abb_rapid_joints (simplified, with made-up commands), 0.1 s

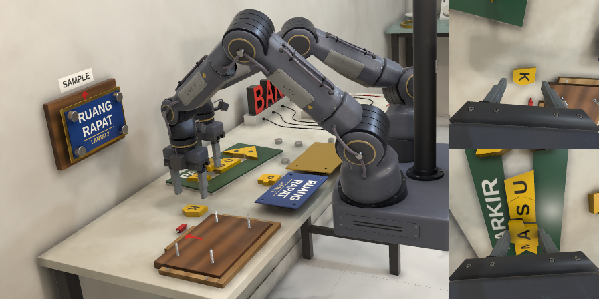R joints -39 71 -33 54 14 68 119, 583 45 54, 0 -1 -100, -99 17 0, 54. L joints 10 35 6 93 -29 54 -79, 502 268 63, 0 0 -100, -100 4 0, 71. Torso joints 473. Base. Camera -345 1438 682, 50 -80 -34, -86 -49 -11
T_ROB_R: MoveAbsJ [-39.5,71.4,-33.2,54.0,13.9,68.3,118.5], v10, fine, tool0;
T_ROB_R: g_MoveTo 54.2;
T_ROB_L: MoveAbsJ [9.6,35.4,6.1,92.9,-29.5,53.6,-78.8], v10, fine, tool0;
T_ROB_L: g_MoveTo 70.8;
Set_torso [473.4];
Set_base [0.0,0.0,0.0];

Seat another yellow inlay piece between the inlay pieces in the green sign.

T_ROB_R: MoveAbsJ [-39.3,72.1,-33.0,53.6,14.0,67.7,118.6], v60, fine, tool0;
T_ROB_R: g_MoveTo 44.5;
T_ROB_L: MoveAbsJ [9.7,35.9,5.8,93.3,-29.9,52.7,-78.6], v60, fine, tool0;
Set_base [-0.2,-0.1,0.0];
